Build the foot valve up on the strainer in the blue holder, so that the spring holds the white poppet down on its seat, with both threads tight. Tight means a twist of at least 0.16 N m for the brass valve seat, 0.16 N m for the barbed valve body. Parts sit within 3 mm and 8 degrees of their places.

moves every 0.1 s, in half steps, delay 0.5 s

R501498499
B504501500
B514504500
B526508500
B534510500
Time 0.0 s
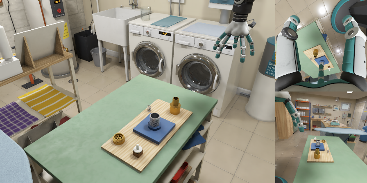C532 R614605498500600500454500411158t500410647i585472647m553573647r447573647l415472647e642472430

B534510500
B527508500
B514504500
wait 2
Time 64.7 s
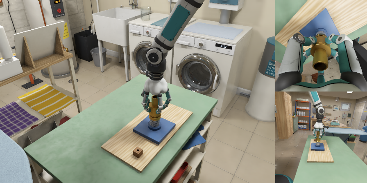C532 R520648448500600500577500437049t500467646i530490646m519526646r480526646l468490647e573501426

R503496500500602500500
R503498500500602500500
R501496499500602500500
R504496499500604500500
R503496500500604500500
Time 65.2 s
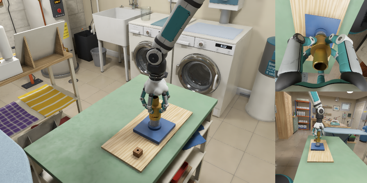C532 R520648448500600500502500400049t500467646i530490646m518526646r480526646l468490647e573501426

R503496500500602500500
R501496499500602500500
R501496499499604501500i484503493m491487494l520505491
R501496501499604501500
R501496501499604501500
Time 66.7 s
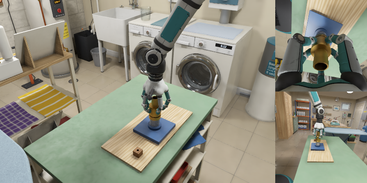C532 R519649447500600500476500597049t500468646i530489646m519526646r481526646l469490647e573502426

R503496503500602500500t499513495i485504494m490488494l520504492
R504496502501604501500
R504496502501604501500
R504496502500602500500
R504496502500576500500
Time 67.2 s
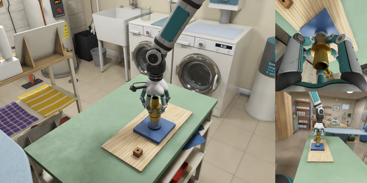C532 R519649448500600499567500574049t500468646i530489646m519526646r481526646l469490647e573502426

R503496500500534500500
hold
hold
Rt500509497i489503496m493491496r505490496l514503495
Rt500503499i497501499m498497499r502497499l504501499
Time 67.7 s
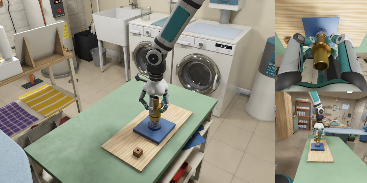C532 R519649448500600500599500489049t500468646i530489646m519526646r480526646l469489647e573502426

R503498500500498500500t500499500i501500500m501500500r500501500l499500500
R503498500500494500500m500501500
R503498500500486500500t500499500m500501500r500501500
R503498500500474500500i501499500m501501500r500501500l500500499
R503498500500442500500t500497500i503498500m502502500r498502500l497499500
R503498500500412500500t500494500i506498500m504504500r497504500l494498500
R503498500500400500500t500496500i505499500r498503500l495499500
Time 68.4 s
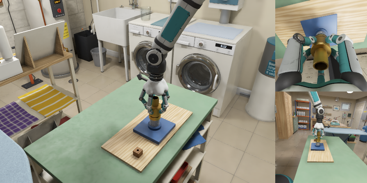C532 R519649448500600500598500481051t500466647i531489647m520527647r480527647l467489647e573502426

R503498500500398500500i503500500m502502500l498500500
R503498500500398500500
R504498502500396500500
R504498502500396500500
R501498501500398500500
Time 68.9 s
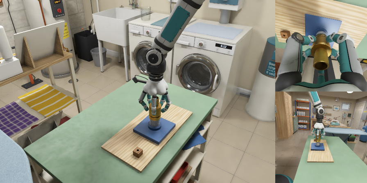C532 R519649448500600500597500524058t500463647i535488647m522530647r478530647l464488647e573502426

R501498501500398500500
R503498500500398500500
R503498500500398500500
R503498500500396500500
R503498500500396500500
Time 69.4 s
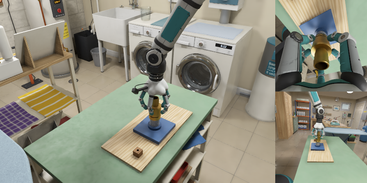C532 R520649448500600500534500594063t500461647i538488647m523532647r477532647l462488647e573502426

R503498500500398500500
R501498501500398500500
R503498503500396500500
R504498502500396500500
R503496500500398500500
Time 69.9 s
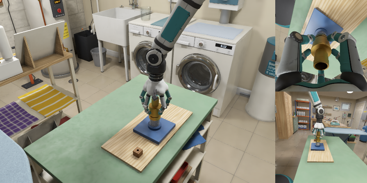C532 R520649447500600501450499587063t500461647i538488647m523532647r477532647l462488647e573501426

R503496500500398500500
R503498500500398500500
R503498500500398500500
R501498501500396500500
R501498501500396500500
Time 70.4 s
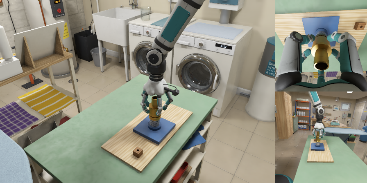C532 R520649448500600500400500506063t500461647i538488647m523532647r477532647l462488647e573501426

R503498500500404500500
R503498500500442500500
R503498500500480500500
hold
hold
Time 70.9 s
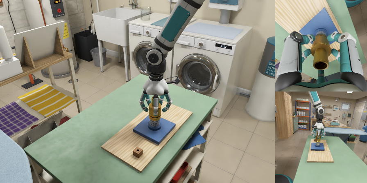C532 R519648448500600500447500415063t500461647i538488647m523532647r477532647l462488647e573501426

R504498502501502501500t500502500i498501500m498498500r501498500l503501500
R504498502501504501500t500505500i495502500m496495500r503496500l506502500
R503498500500508500500t500505500r503496500
R501500501500510500500t500505500i495501500m496495500r503496500l506502500
R501500501500518500500t500505500i495501500m496495500r503496500l502500500
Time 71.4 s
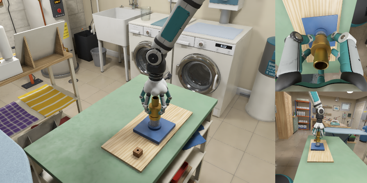C532 R519649447500600500490500401063t500461647i538488647m523532647r477532647l462488647e573501426

R503498500500532500500t500501500i495501500m499499499r500499500l501500499
R503498500500562500500t500503499i497501499m496496498r502497499l506501498
R503500500500588500500t500507497i492503496m493492495r505492496l512503495
R501500501499600501500t500511496i488505494m490487494r509488494l517505494
R504498502499602501500t500511496i487505494m490487494r509487494l517505494
